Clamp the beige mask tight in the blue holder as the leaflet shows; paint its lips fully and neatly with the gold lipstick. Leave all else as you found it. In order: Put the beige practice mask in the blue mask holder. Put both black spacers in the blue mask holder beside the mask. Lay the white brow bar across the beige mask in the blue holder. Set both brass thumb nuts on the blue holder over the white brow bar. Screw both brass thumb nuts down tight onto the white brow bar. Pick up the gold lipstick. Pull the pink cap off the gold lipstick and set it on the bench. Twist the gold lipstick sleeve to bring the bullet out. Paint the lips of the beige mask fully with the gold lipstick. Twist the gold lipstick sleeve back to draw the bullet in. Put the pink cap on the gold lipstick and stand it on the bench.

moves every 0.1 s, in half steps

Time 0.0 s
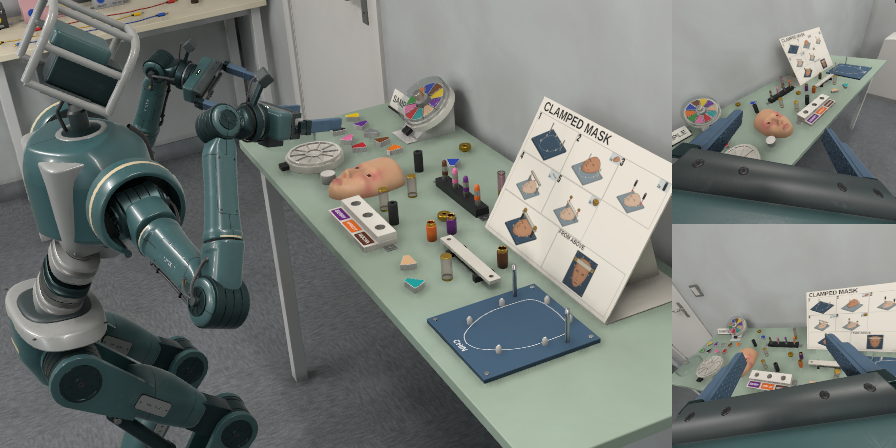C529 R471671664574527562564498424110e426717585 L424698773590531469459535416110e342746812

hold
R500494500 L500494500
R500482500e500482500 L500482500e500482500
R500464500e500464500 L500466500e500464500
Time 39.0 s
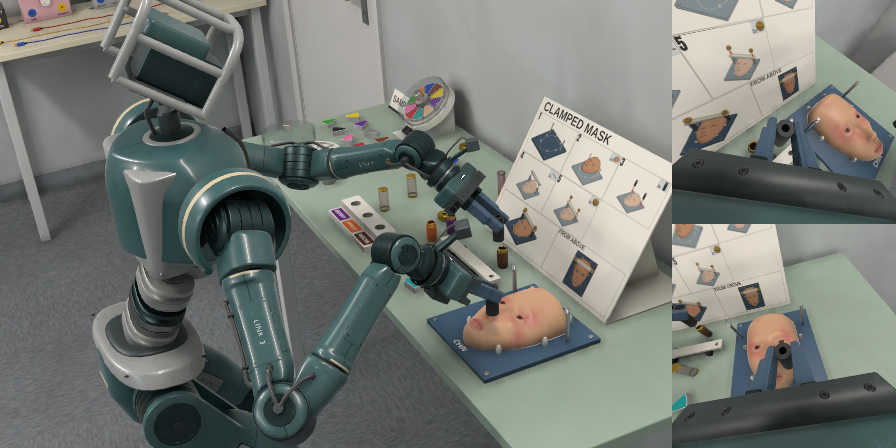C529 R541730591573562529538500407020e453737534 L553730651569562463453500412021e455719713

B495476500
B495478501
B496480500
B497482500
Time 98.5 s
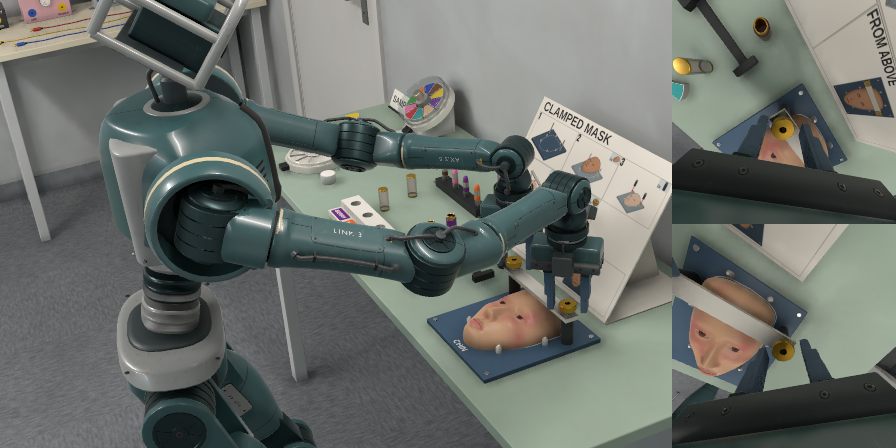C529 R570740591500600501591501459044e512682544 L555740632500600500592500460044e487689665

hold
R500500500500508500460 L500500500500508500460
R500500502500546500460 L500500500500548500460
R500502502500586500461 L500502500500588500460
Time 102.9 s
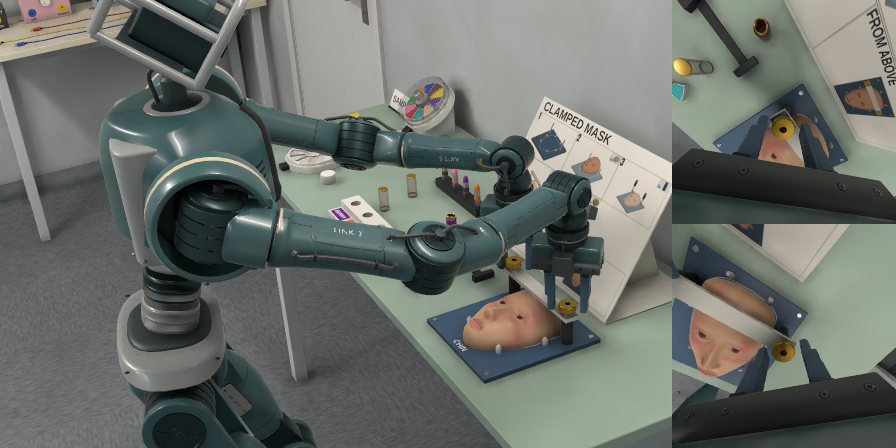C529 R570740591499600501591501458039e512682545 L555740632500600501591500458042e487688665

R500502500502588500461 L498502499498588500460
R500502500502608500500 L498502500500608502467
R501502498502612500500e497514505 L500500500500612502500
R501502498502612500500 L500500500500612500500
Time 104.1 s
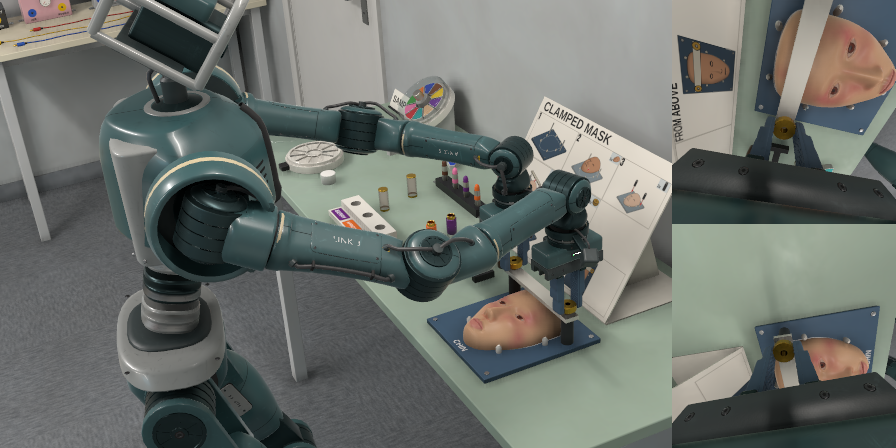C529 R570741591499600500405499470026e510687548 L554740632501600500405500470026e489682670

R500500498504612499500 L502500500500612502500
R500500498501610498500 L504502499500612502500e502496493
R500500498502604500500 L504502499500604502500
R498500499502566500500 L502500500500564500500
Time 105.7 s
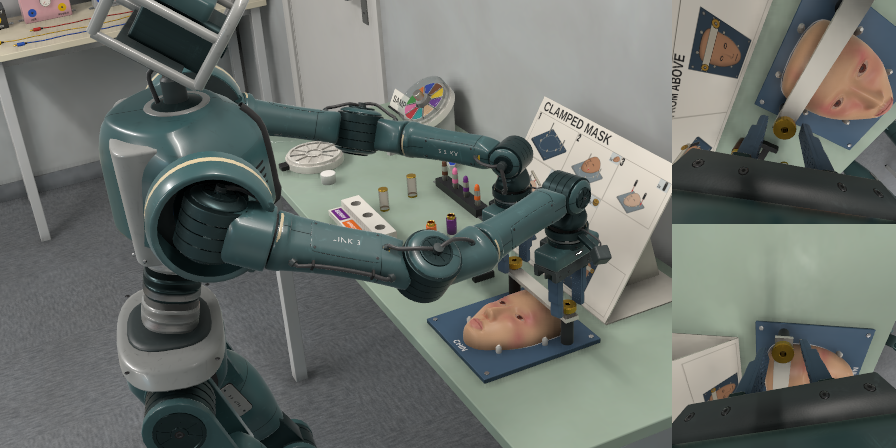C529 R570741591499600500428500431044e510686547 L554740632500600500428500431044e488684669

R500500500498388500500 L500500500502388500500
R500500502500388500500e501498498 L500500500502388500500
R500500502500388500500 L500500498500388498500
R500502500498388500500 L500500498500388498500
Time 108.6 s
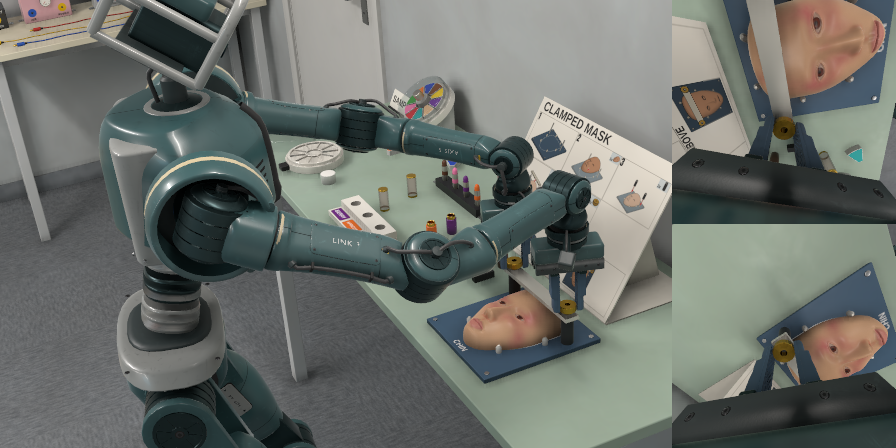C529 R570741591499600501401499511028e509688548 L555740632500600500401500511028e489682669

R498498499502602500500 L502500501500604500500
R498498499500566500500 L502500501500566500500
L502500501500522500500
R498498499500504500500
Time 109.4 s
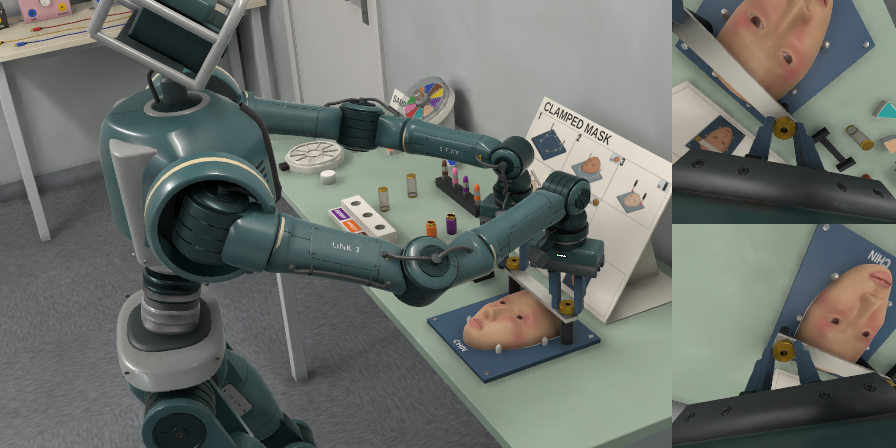C529 R570741591499600501416499554028e509689549 L555740632500600499416500554028e489681669

R500498498496388501500 L500500500502390500500
R500500498498388500500 L498500500501388498500
R500502500498388500500 L500500500500388498500
R502500500498388500500 L498500500500388498500
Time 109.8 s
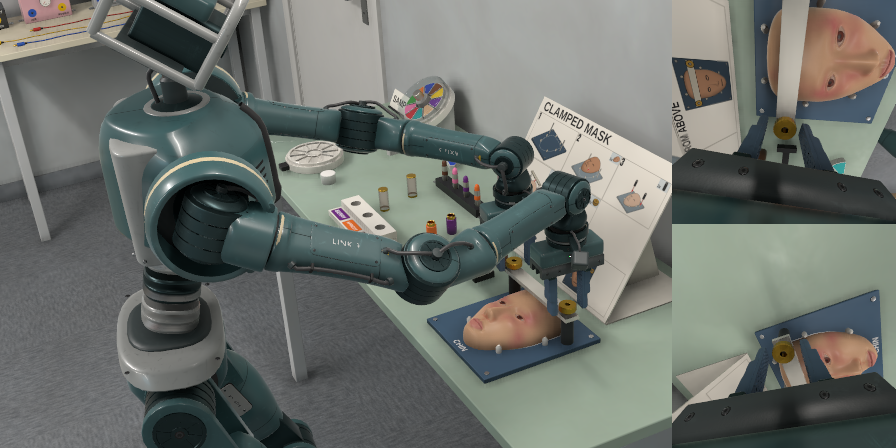C529 R570741591499600500406499466044e510687547 L555740633500600500406500466044e489682669

R502500500498388500500 L498500499500388500500
R500500500498388500500 L500500500500388500500e496514493
R500500500498390500500 L500500498500388498500
R500500500498388500500 L500500498500388498500
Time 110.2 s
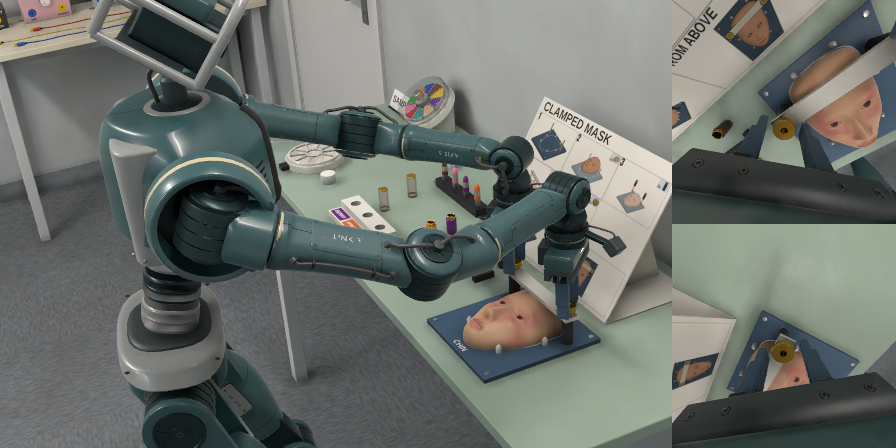C529 R570741591499600500462500407044e511685546 L555740632500600500462500407044e488685668

R500500500498388500500 L500500498500390500500
R500500502499388502500 L500500498500388500500
R500500500499390502500 L500500498500388500500
R500500502500388500500e500500498 L500500500502388500500
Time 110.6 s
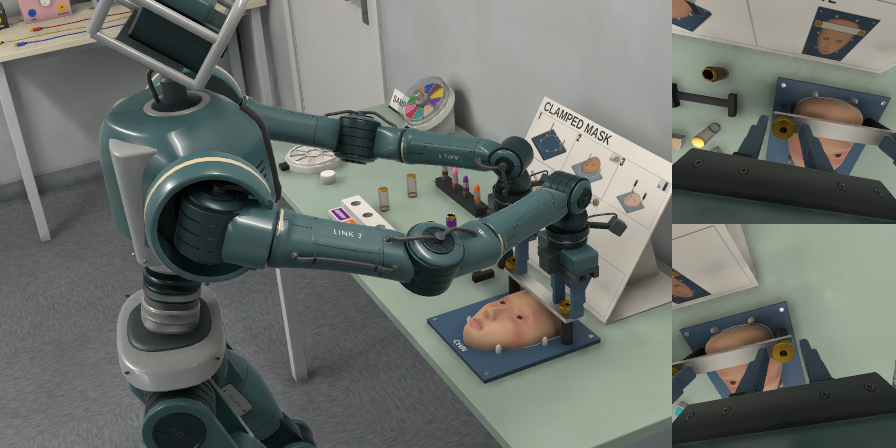C529 R570741591499600500543501410044e511682546 L555740632500600500543500410044e488687667

R500500500500388500500 L502500500502390500500
R500502500498396500500 L502500500500398498500
R502500500498436500500 L500500500500434498500
R500500502500478500500 L500500500500476500500
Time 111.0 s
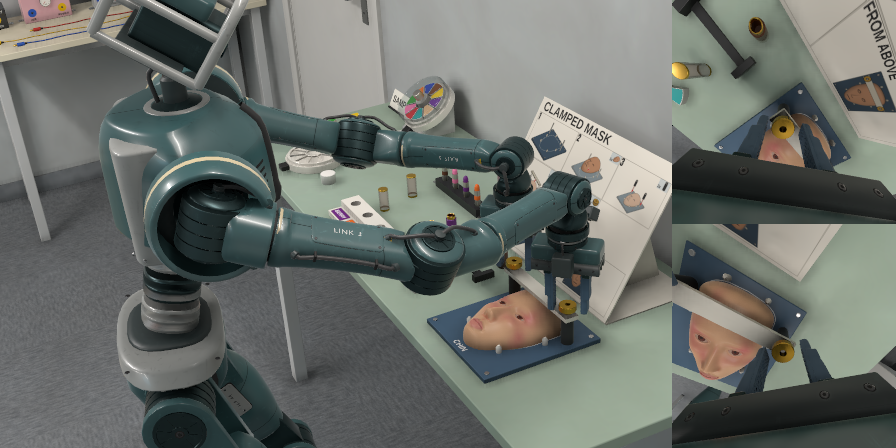C529 R571741591499600500591501458044e512682546 L555740632500600500591500458044e487688666

R498500500
R498500499500500500500
R500500500
hold
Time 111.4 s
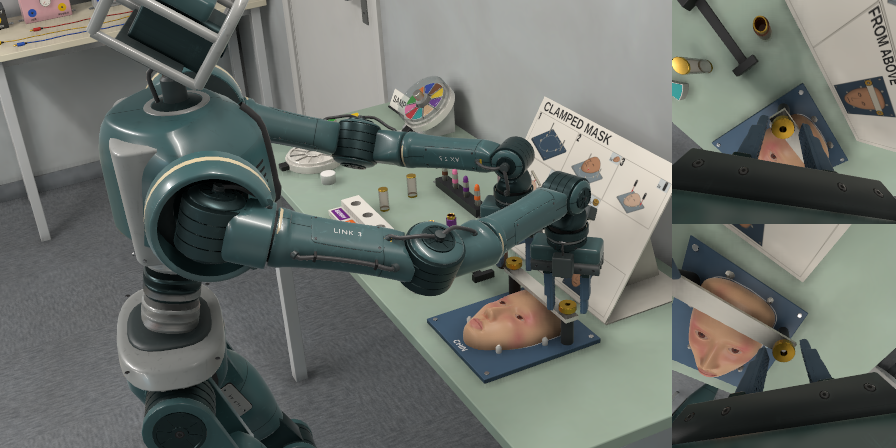C529 R570741591499600501591501459044e512682546 L555740632500600500591500459044e487688665

hold
R500500500502546500460 L500500500500546500460e500502500
R500500498502592500460 L498500500500592500460
R500500498502610500462 L498502500500610502460
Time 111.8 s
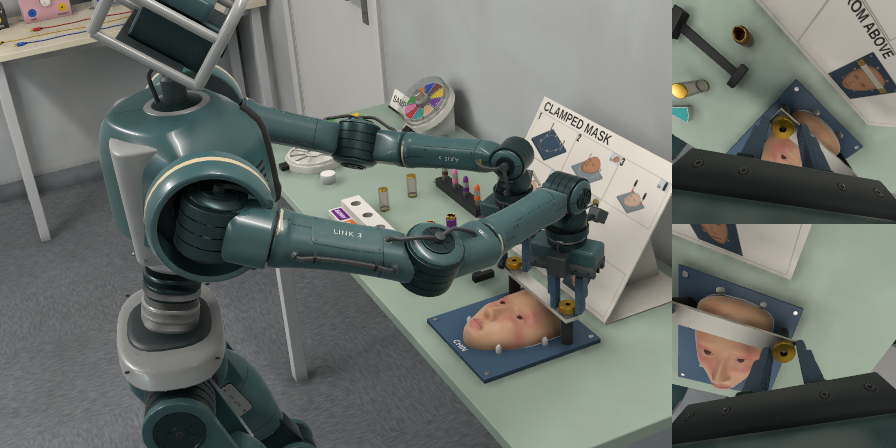C529 R570741591499600501580501440034e511683546 L555740632500600500580500439039e487688666

R502500500502612500500 L500500502500612502466
R502500500502612500500 L502500501500612500500
R502500500502610500500 L502500501500610500500
R501500498500610500500 L502500501500610500500
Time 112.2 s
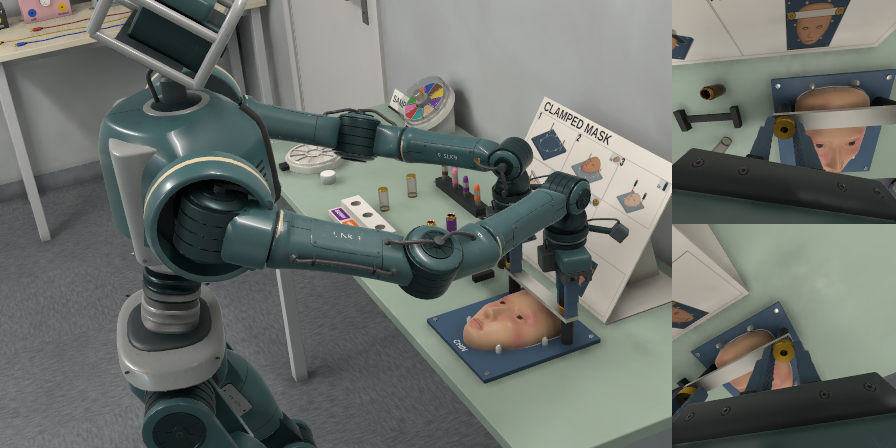C529 R570741591499600501499501400028e511684546 L554740632500600501499501400026e488685668

R501500498502612500500 L502500500498612500500
R501500498502614500500 L502500500500612502500e502494500
R501498498502612500500 L502500500500612502500
R500498498502610500500e496514507 L504500499499610502500
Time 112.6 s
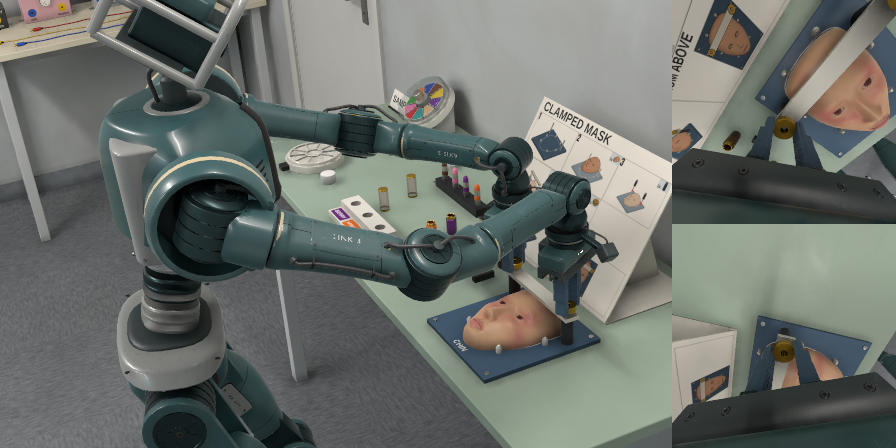C529 R570741591499600501425500434027e510686547 L554740633500600500425501434026e488684669

R500500498502612500500 L504500499499612502500
R498500499502612500500 L504500499500612500500
R498498500502612500500 L504500499500612500500
R498498500502612500500 L504500499500610500500
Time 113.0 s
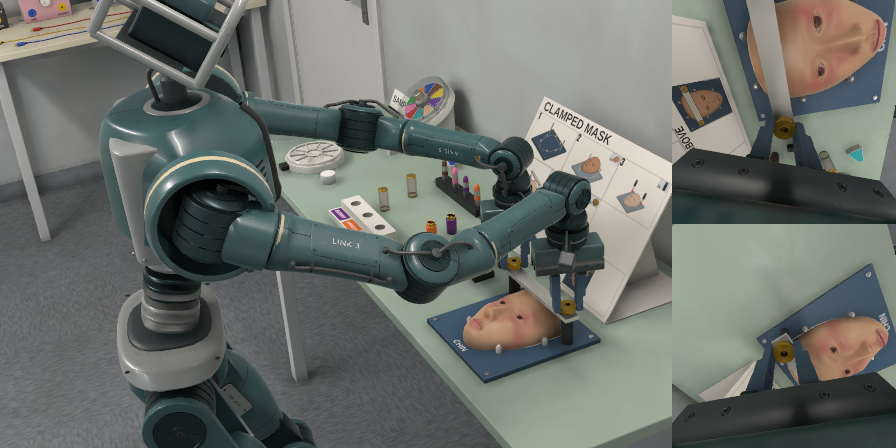C529 R570741591499600500400499501026e509688549 L555740633500600500400500501026e489681669

R498498500502604500500 L504500499500604502500
R500498500502564500500 L502500500500566502500
R500498500502522500500
hold
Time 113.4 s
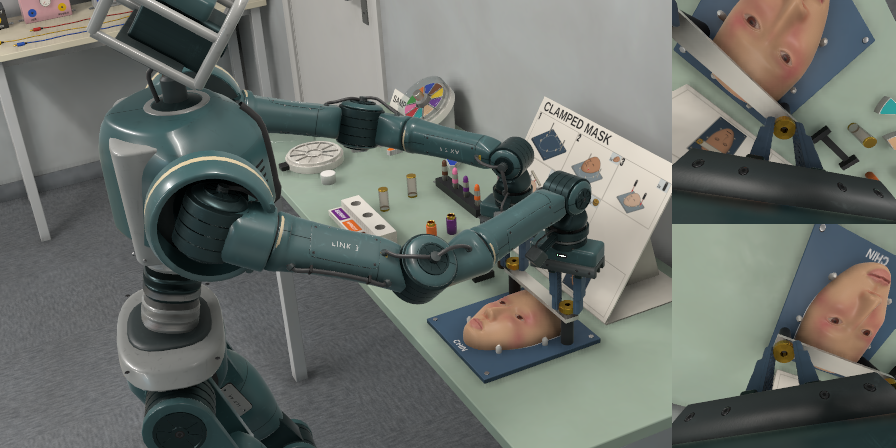C529 R570741591499600500418499557026e509689550 L555740632500600500418500557026e489680669

hold
R500498498500454500518 L502500500500454500518
R500498498500408500500 L502500500500406500500e497512495
R500500500500390500500 L500500498500390500500
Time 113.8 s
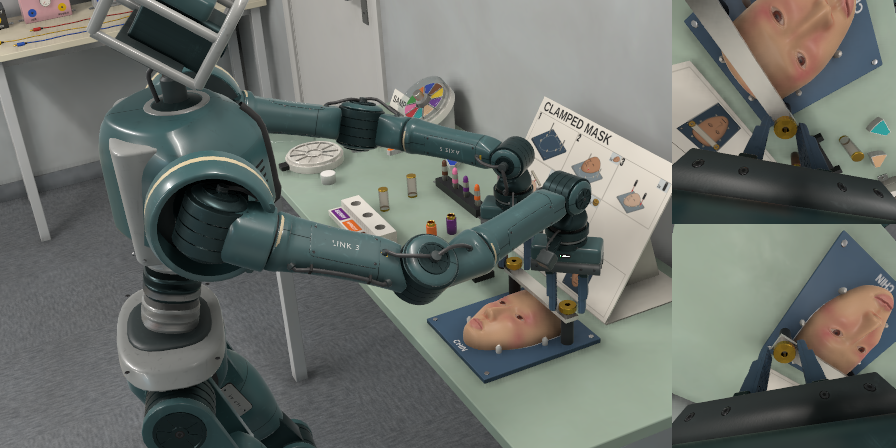C529 R570741591499600500404499527041e509688548 L555740632500600500404500528040e489681669

R500502500498388500500 L498500500500388500500
R500500500498388500500 L498498500500388498500
R502500500498390500500 L498500500500390498500
R502500500498388500500 L500502500500388500500
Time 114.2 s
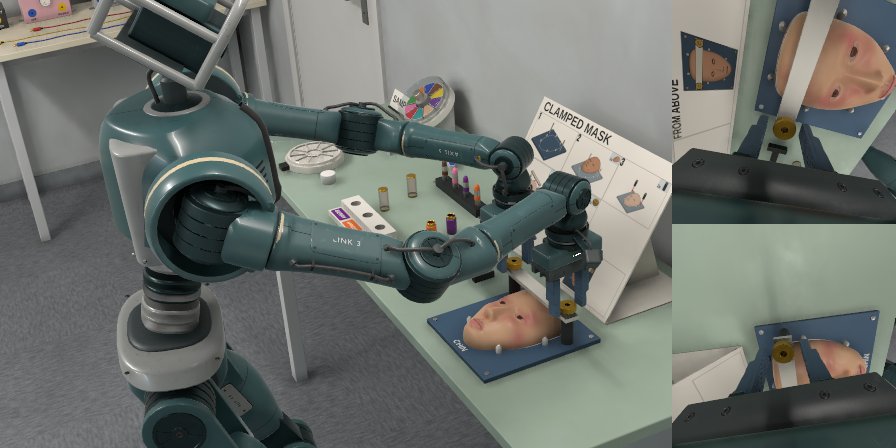C529 R570741591499600500415499447044e510686547 L555740632501600500415500447044e489683669

R500502500498388500500 L500500498500388500500
R500500500500388500500e503498497 L500500498501388498500
R500500502500388500500 L500500500501388498500
R500500502498388500500 L500500498500388500500
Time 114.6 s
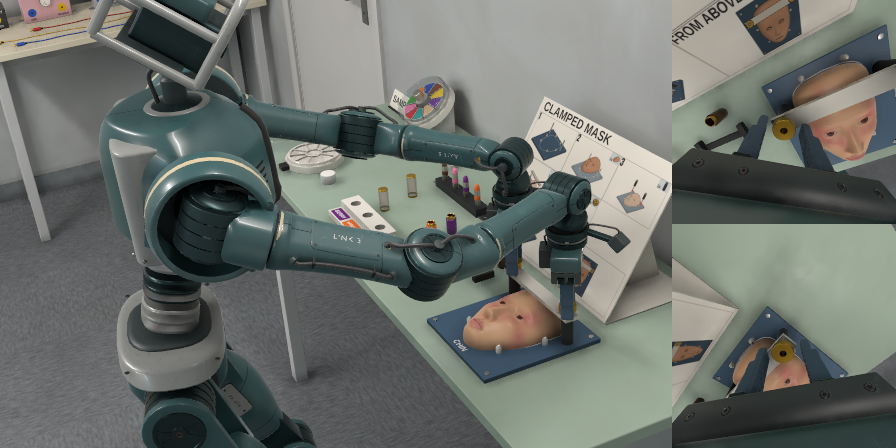C529 R570741591499600501483501401044e511685546 L555740632501600500483501402044e488685668

R502500500498390500500 L500500498500390500500e496512491
R500500500498390500500 L500500498500390498500
R500500500498390500500 L500500500500390498500
R500500502498390500500 L500500500500390500500
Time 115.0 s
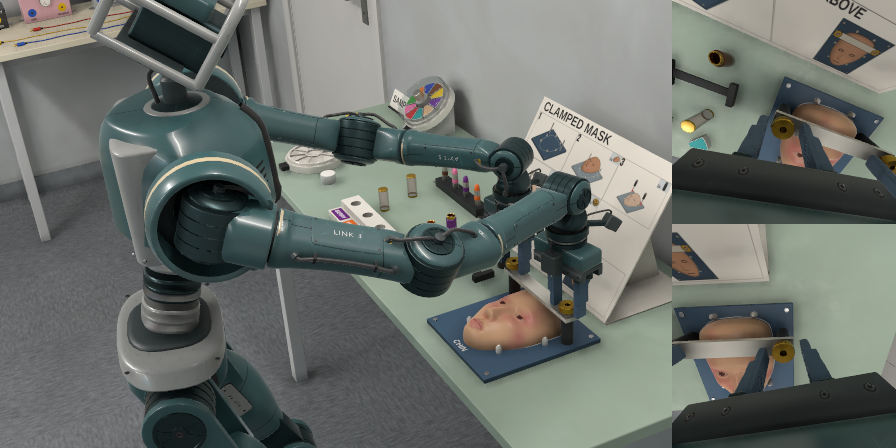C529 R570741591499600500561501420044e511683546 L555740632500600500560500420044e487687667

R500500500498396500500 L502500500500396500500
R498500500500434502500 L502500500500434500500
R500500500500476500500 L500500500500476500500
R500500502500496500500
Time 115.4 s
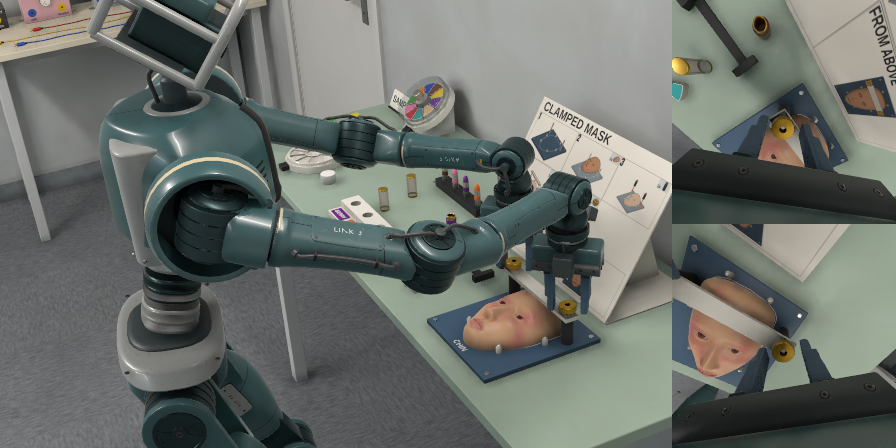C529 R570741591499600501591501460044e512681545 L555740632500600500592500460044e487688665

hold
hold
R500500500500546500460 L500500500500548500460
R502500500502592500460 L498500500500594500460
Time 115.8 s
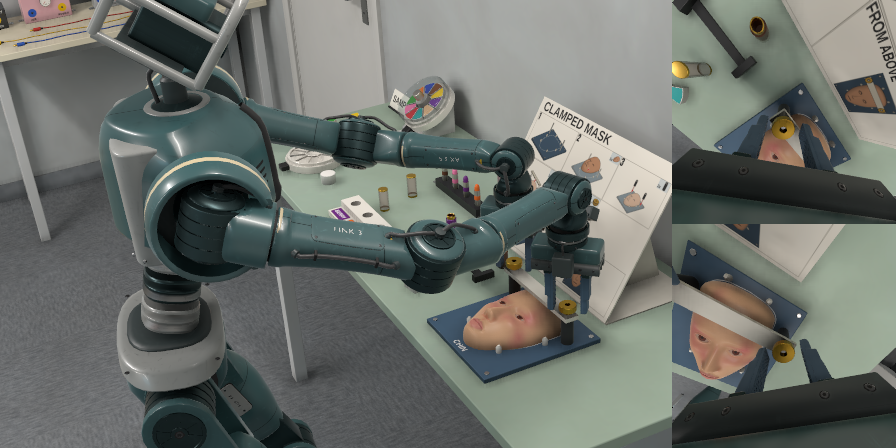C529 R571741591499600500586501449040e512681546 L555740632500600500585500448042e487688666

R502500500502612500460e495514503 L498500500500610500460e501496506
R500500498502612500500 L500500502500610500467
R501500496502612500500 L502500500500612502500
R501500496500612500500 L502500501500612502500
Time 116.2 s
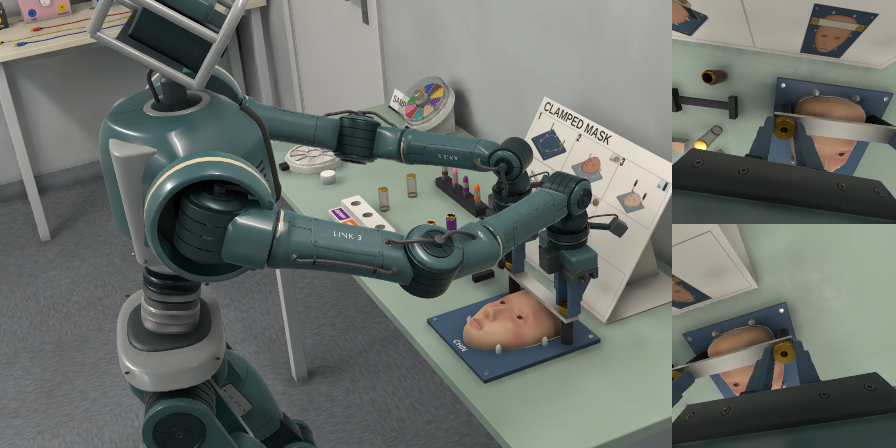C529 R571741591499600501520501402028e511684546 L554740632500600500519500402028e488686667

R499500496500612500500 L502500501500612500500
R499500496502612500500 L502500501500612500500
R499500496502612500500 L502500501500610500500
R499500496502612500500 L502500501500610500500
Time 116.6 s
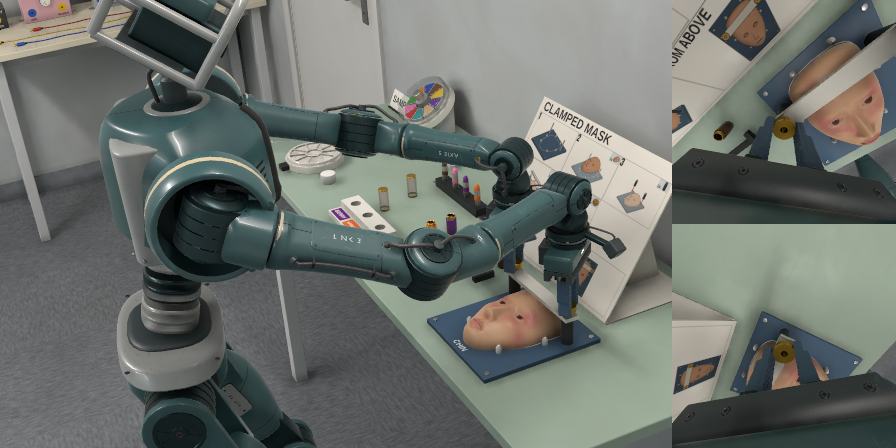C529 R570741591499600501441500419028e510685547 L554740632500600500441500419028e488684669

R500500498502612500500 L502500501500612500500
R498500499502612500500 L502500501500612502500e501496498
R498500499502610500500 L502500500500612502500
R498500499500612500500 L504500499499612502500
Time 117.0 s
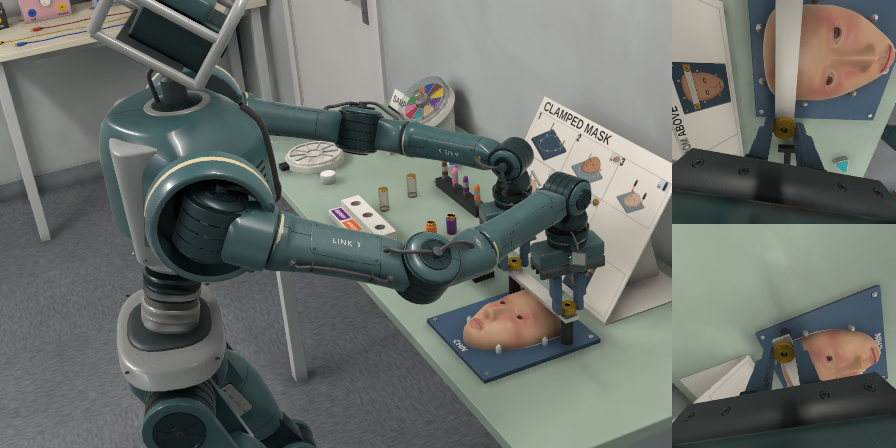C529 R570741591499600501400499490028e509687547 L555740633500600500400500491028e489682669

R498498500500612500500 L504500499499610502500
R498498500502604500500e494514508 L504500499500604500500
R498498500502566500500 L502500500500566500500
L502500500500522500500
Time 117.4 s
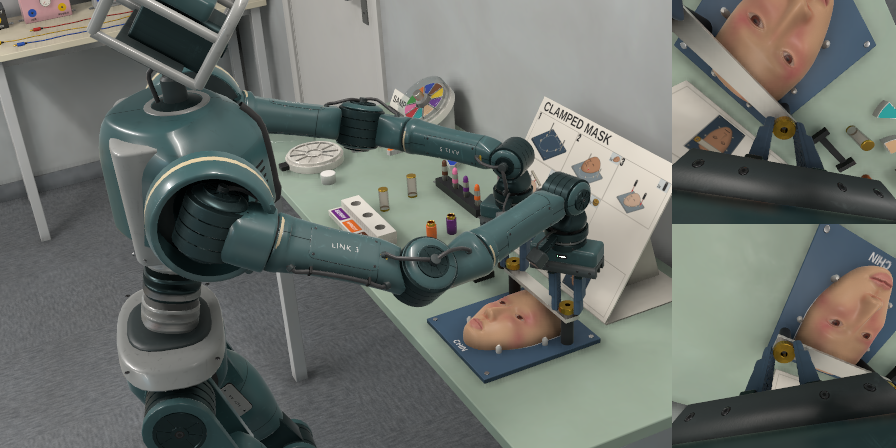C529 R570741591499600501417499556027e508689549 L555741632500600500417500556028e489680669

hold
R498498500500500500500 L502500500500500500500
hold
hold
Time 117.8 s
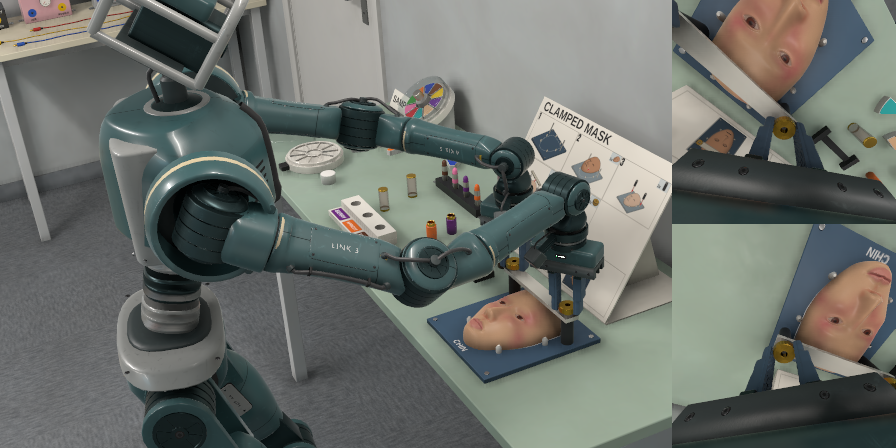C529 R570741591499600501418499558027e508690549 L555741632500600500418500558028e489680669

R500498498498452500517 L502500500500452500516
R500498498498406500500 L502500500500406498500
R502500500498388500500 L500500500500388498500
R502500500498388500500 L499500502500388500500
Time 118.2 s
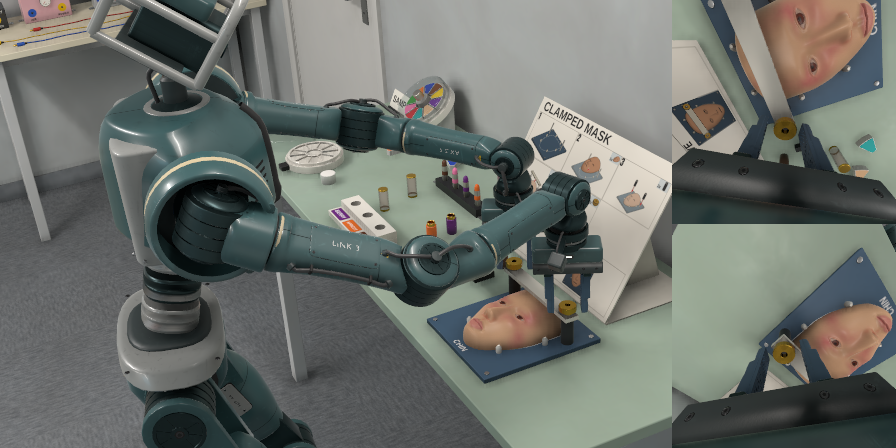C529 R570741591499600501400499507044e509688548 L555740632501600499400501507044e489681669

R502500500498388500500 L500500500500388500500
R502500500498390500500 L500500498502388500500e496514493
R502500500498390500500 L498500500502388500500
R500502500498388500500 L498500500500388498500
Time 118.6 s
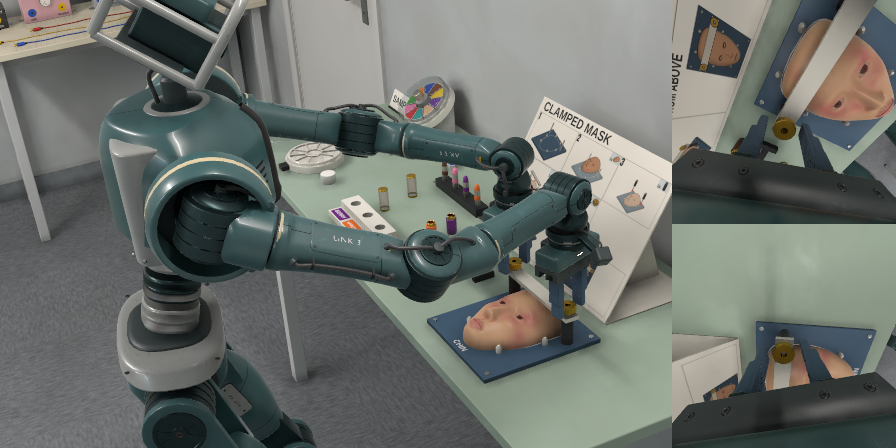C529 R570741590499600500428500431044e510685547 L555741632500600500428500430044e488684668

R500500502498388500500 L500500498500390498500
R502500501498388500500 L500500498500390500500
R502500501498390500500e500498502 L500500498500390500500
R500500502500390500500 L500500498500388498500
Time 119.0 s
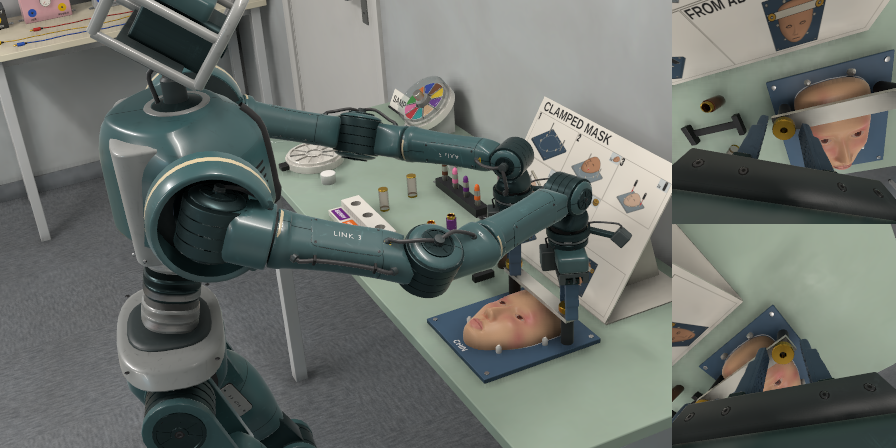C529 R571741591499600500503500400044e511684547 L555740632500600500503500400044e488685668

R499500502499388502500 L500500500501388498500
R500500500498388500500 L500500500502388500500
R499500502500390500500 L500500498500390500500
R498500500500396500500 L501500498500396498500
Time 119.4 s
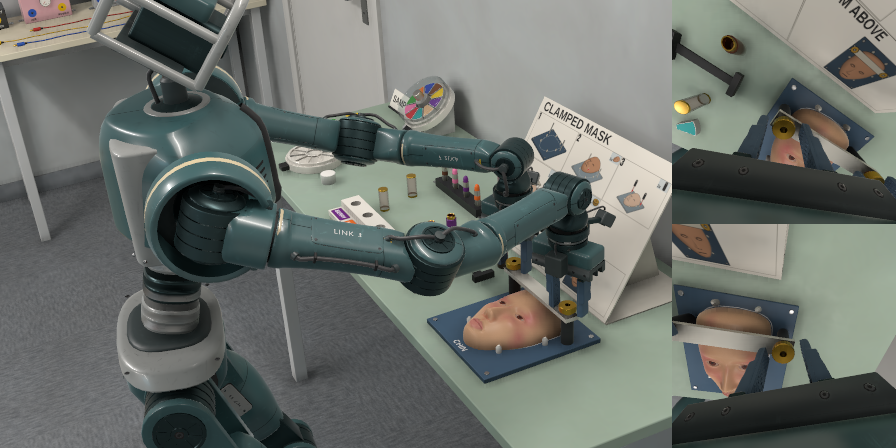C529 R571741591499600501576501435044e511682546 L554740632500600501576500435044e488687666

R499500502498436500500 L502500500500436500500
R500500500498476500500 L500500500500476500500
L500500500
hold
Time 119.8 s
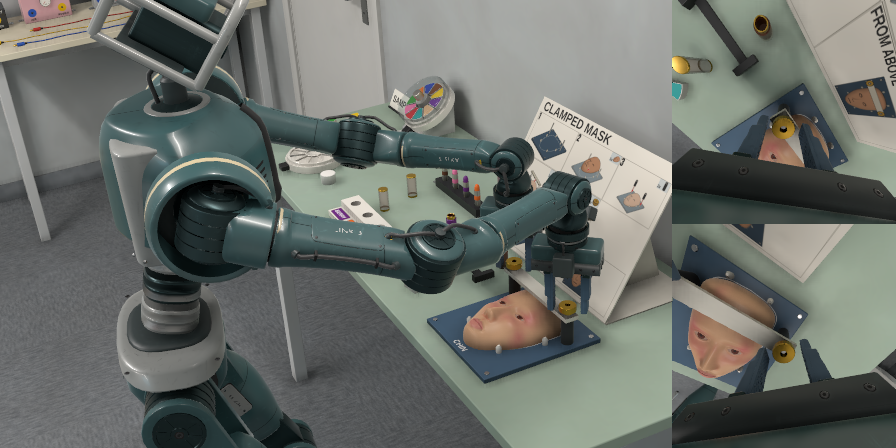C529 R570741591499600500592501460044e512682546 L555740632500600500592500460044e487688666

R500500500502508500460 L500500500500508500460
R500500500502546500460 L500500500500548500460e500500500
R500502500502588500462 L500500502500588502460
R500500500500608500500 L499500502500608502466
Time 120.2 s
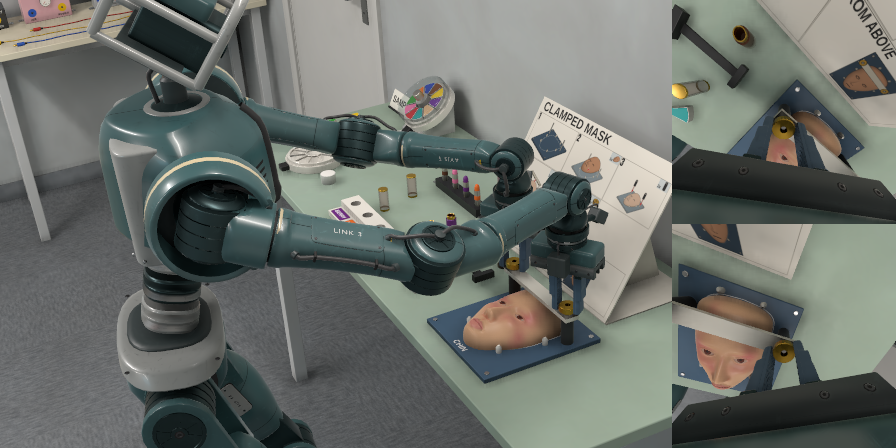C529 R570741591499600501573501432027e511682546 L554741632500600500573501432029e487687666

R501500498500612500500 L502500501500612500500
R501500498502612500500 L502500501500610500500
R501500498502612500500e495514503 L502500501500612500500
R501500496502612500500 L502500501500612502500
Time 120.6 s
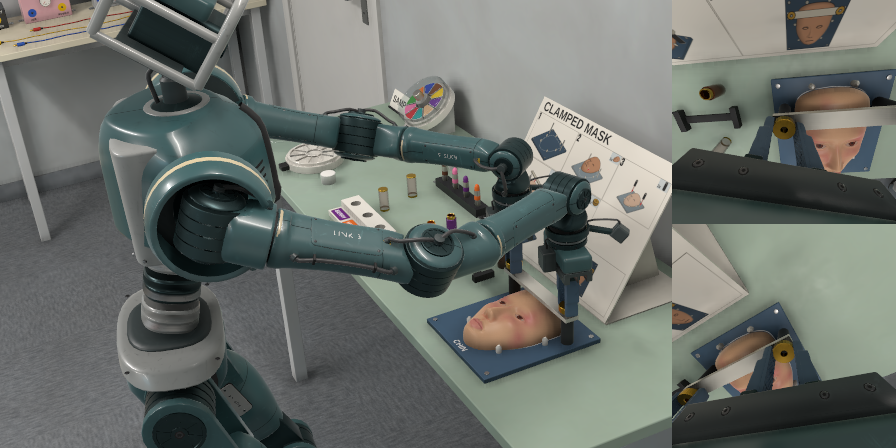C529 R570741591499600500498500400026e511684547 L554741632500600500498500400028e488685668

R501500496502612500500 L502500501500610502500
R501500496502610500500 L502500501500610500500
R499500496502610500500 L502500501500612500500e500498502
R499500496502612500500 L504500501498612500500
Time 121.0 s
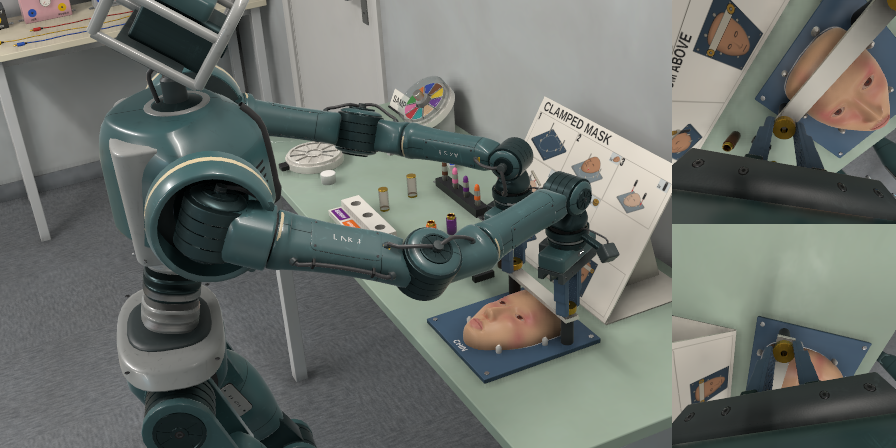C529 R570741591499600500432499426026e510686548 L554741632500600500432500427028e488683669

R499500496502612500500 L504500499498610500500
R499500496501612498500 L504500499500612500500
R497500497501612498500 L504500499500612500500
R498498499502612500500 L504500499500612500500
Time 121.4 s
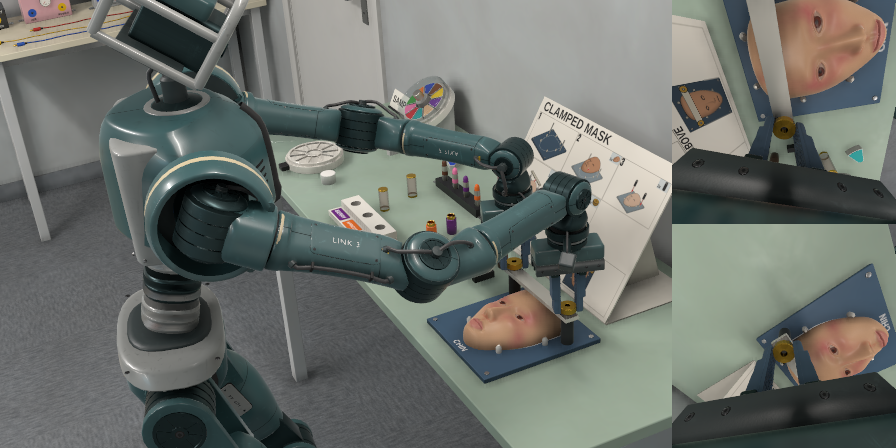C529 R570741591499600500401499511026e509688548 L555741633500600500401500511028e489682669

R498498499502604500500 L504500499500604502500
R498498499502566500500 L504500499500564502500
L502500500500524500500
hold
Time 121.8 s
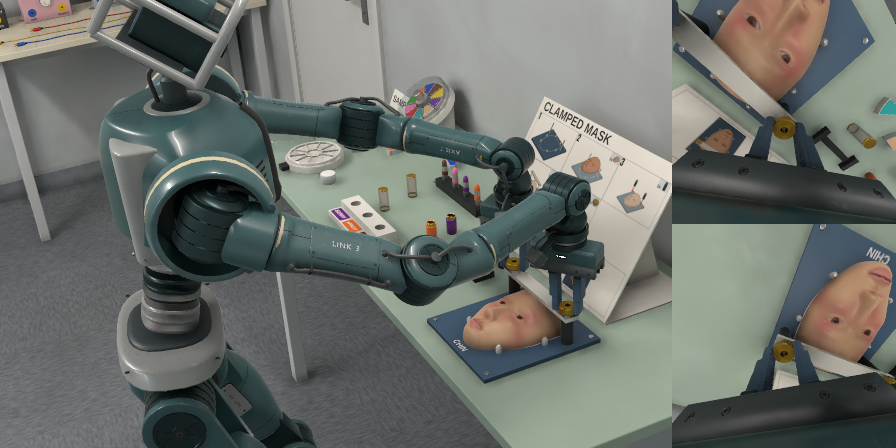C529 R570742591499600501418499557026e509689549 L555741632500600500418500558028e489680669

hold
R497498497498454500518 L502500500500452498516
R499498496498406500500e501498496 L502500500500406498500
R501500498498388500500 L500500500500388500500
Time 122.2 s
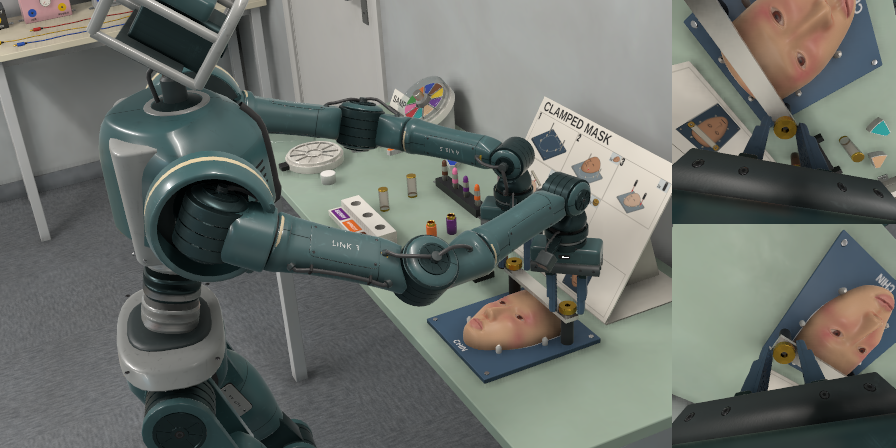C529 R570741590499600500407499538035e509688548 L555740632500600500407500538036e489681669

R500502500498388500500 L498502500500388500500
R502500500498388500500 L498500500501388498500e496516499
R502500500498388500500 L500500500501388498500
R502500501498390500500 L500500498500388500500
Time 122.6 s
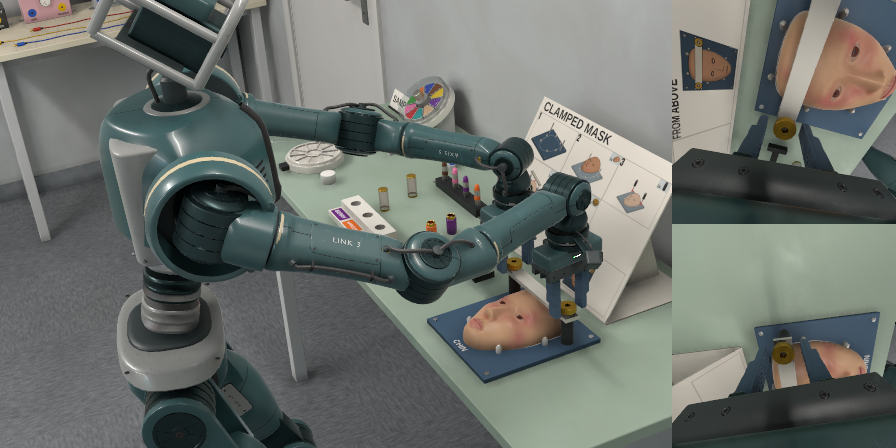C529 R570741590499600500410499456044e510686547 L555741632501600500410500456044e488683669

R502500501498390500500 L500500498500390500500
R500500502498388500500 L500500500500390498500
R500500502500388500500 L500500498500388498500
R500500502500388502500 L500500500500388500500
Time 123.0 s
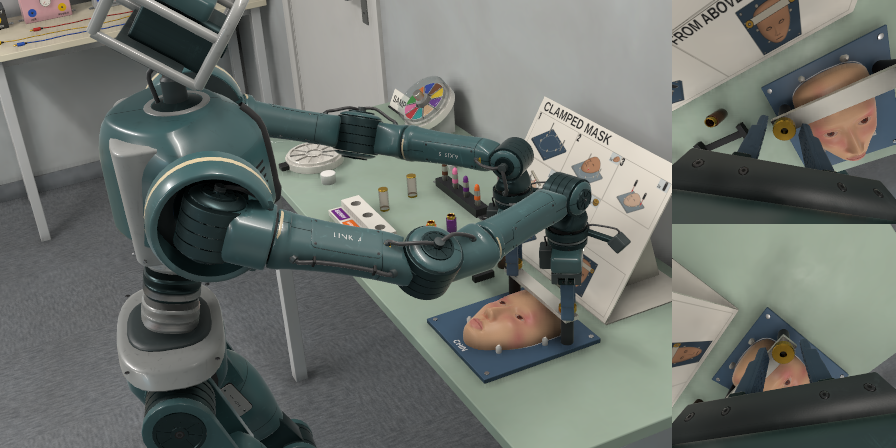C529 R571741591499600500472500404044e511684546 L555741632500600500472500404044e488685668

R500500500498390500500 L500500498500390500500
R500500502498388500500 L500500498502388500500
R500500502498390500500e500498502 L500500498501390498500
R500500502498390500500 L500500500500390498500
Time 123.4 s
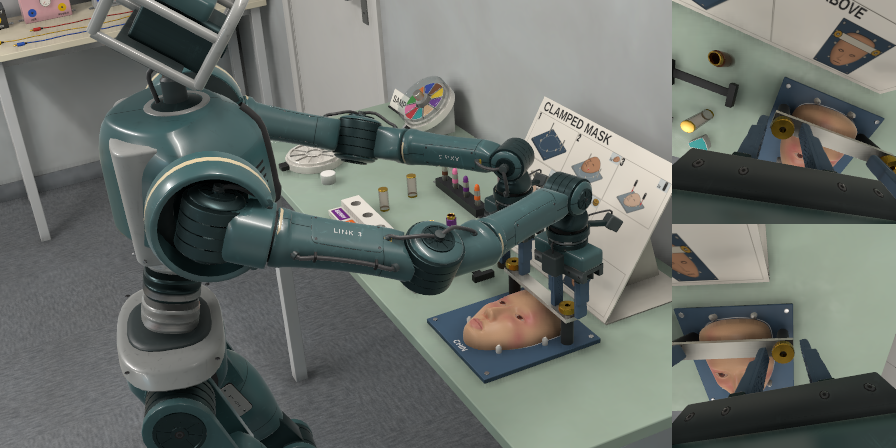C529 R571741591499600500561501421044e511682546 L555741632500600501561500420044e488687667

R498502500498396500500 L500500500500396500500e495514489
R500500500500436500500 L502500500500434500500
R500500500500478500500
R500500500500496500500
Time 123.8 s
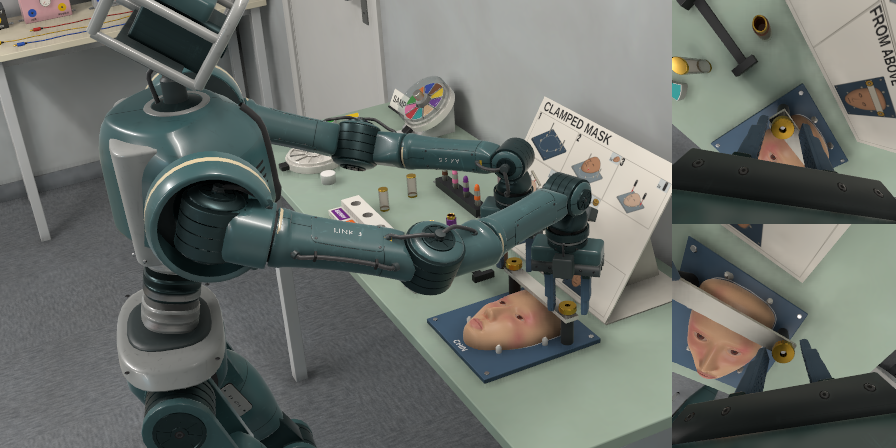C529 R571741591499600501591501459044e512682546 L555741632500600500592500460044e487688665

hold
R500500500500508500460 L498500500500508500460
R500500500502546500460 L500500500500546500460
R500500498502588500460 L500500500500588502460
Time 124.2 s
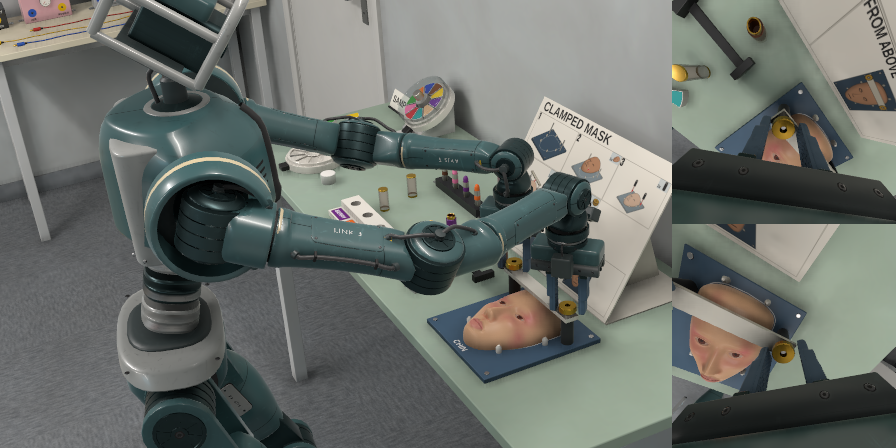C529 R571741591500600501585501447033e511682546 L555741632500600500585500447033e487688666

R499500496502608500467 L500500500500608502467
R501500498500612500500 L502500500500612500500
R501500498502612500500 L502500500500612500500
R501500498502612500500 L502500500500612500500
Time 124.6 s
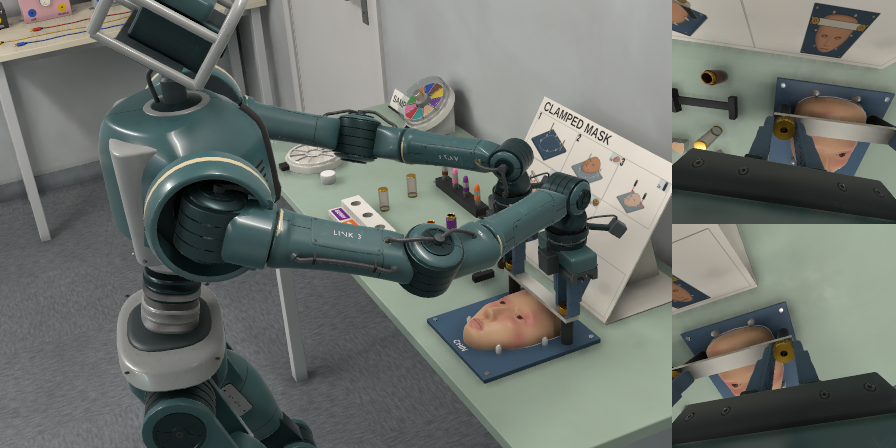C529 R570741591500600501520501402027e511684546 L554741632500600501519500402028e488686667

R501500496502612500500 L502500500500612500500
R501500496502610500500 L502500500500610500500
R501500496502612500500 L502500500500612502500e502496500
R499500496502612500500 L502500501500610502500
